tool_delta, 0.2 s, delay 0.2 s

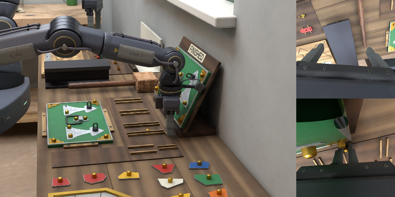R 70 576 1373, 0 100 -1, 3 -1 -100, 12. L -208 362 1903, 0 100 0, -13 0 -99, 110. Base. Camera 590, 0 32 95, 100 -1 0

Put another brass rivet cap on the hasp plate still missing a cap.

R479486461500500500488 B500500500
